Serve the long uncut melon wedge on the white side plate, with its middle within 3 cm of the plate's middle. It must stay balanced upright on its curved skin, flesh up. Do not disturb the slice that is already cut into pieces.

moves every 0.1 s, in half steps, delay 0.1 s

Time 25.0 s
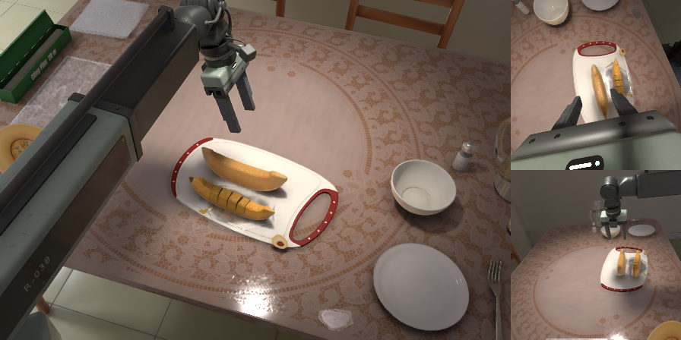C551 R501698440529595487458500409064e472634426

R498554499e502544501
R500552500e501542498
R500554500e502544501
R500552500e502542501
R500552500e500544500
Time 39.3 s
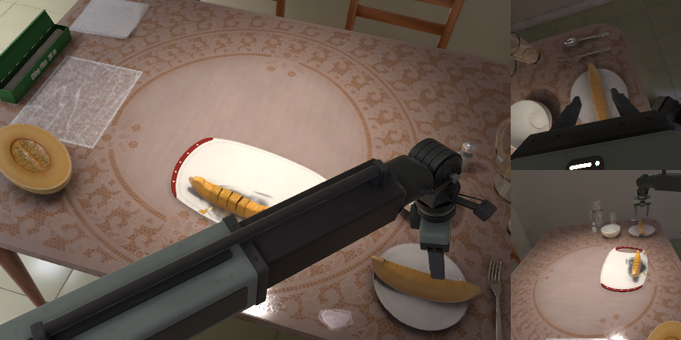C551 R597714366531594489467500406067e554651361

hold
hold
hold
hold
hold
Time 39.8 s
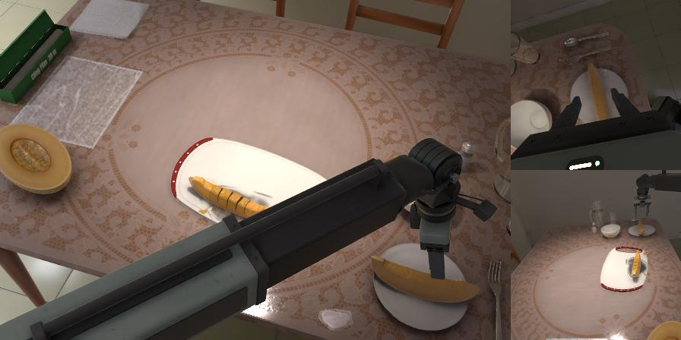C551 R597714366531594489467500406067e554651361

done
